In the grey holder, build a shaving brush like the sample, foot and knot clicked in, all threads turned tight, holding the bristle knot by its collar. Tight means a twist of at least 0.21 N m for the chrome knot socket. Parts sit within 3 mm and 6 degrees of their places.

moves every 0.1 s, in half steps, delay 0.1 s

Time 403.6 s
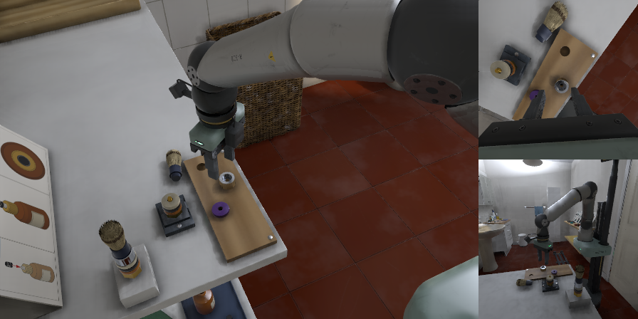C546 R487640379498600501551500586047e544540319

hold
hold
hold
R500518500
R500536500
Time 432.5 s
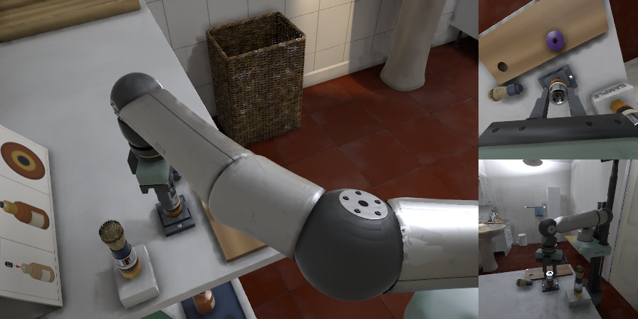C546 R462642362500600500493500400032e524578297

R500504500500556500500e497514497
R500504500500530500500
hold
hold
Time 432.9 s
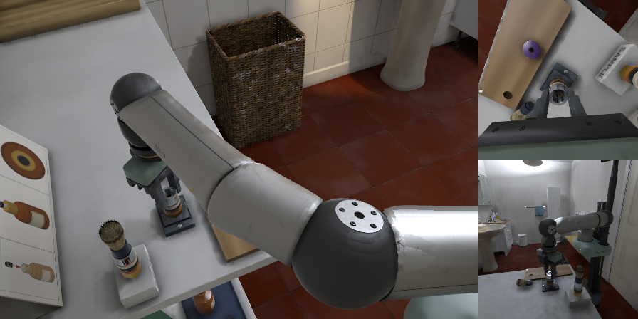C546 R462642362500600500449500414032e524581296

R500504500500498500510
R500504500500498500509
R500500500500496500500
R501498502500480500500
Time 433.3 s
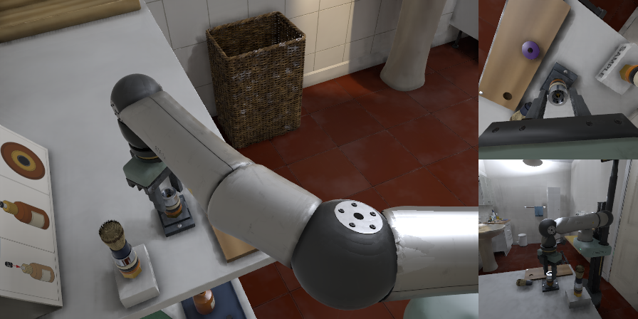C546 R462642362500600500449500414041e524581296

R501498502500456500500
R500500500500428500500
R500500500500404500500
R500500500500394500500
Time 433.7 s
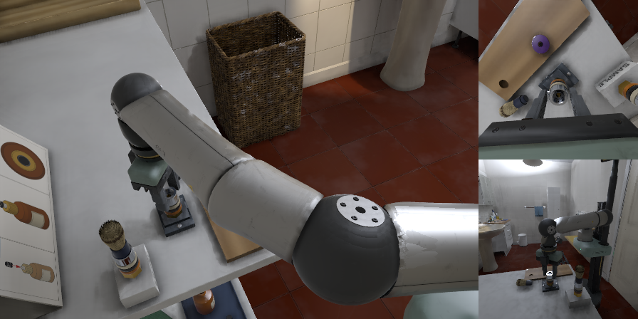C546 R462642362500600500490500400041e524578297

R500498500500394500500e501490504
R500500500500394500500
R500500500500394500500
R500500500500392500500
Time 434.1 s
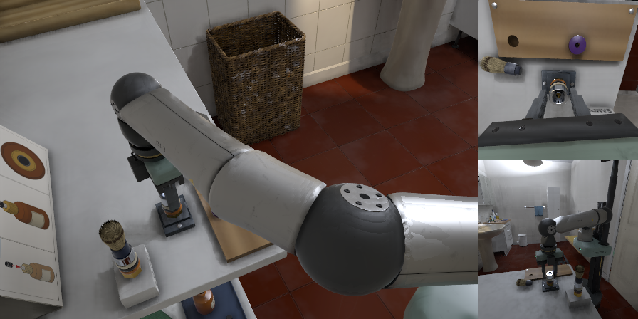C546 R462642362500600500558500419041e525576298

R500500500500392500500
R500500500500394500500
R500498500501394502500
R500500500501392502500e504486505
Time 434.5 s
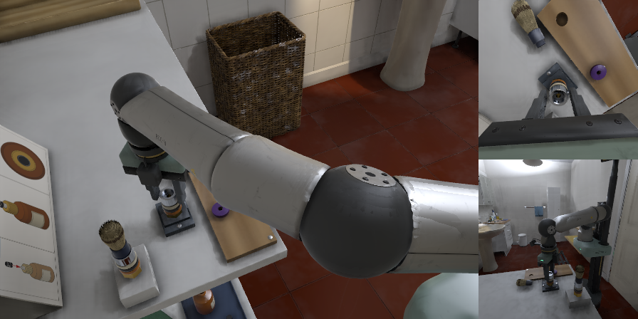C546 R462642362500600500599500488041e526572300

R500500500500392500500
R499500498500394500500
R500498500500394500500
R501500502500394500500
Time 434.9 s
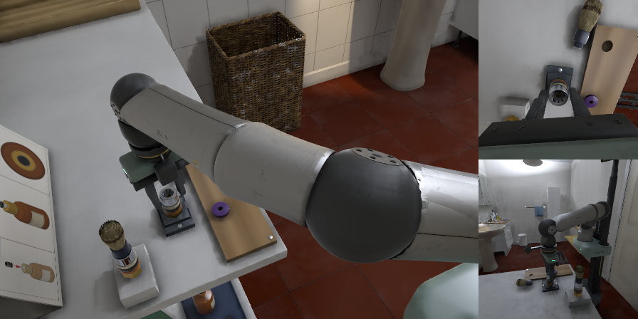C546 R462642362500600500575500566041e527568302

R500500500500394500500
R500500500501392502500
R500500500500392500500
R500500500500394500500e504486513
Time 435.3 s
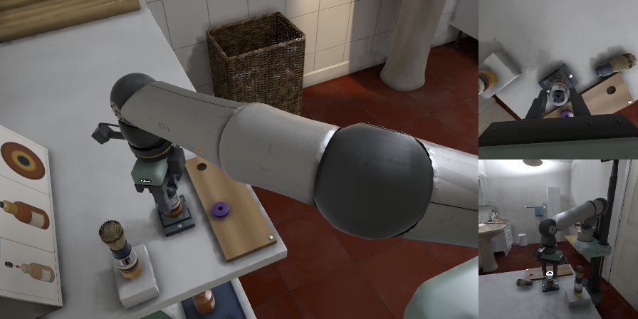C546 R462642362500600500503500600041e529563305

R500500500500394500500
R500500500500394500500
R500500500500394500500
R499498498500392500500
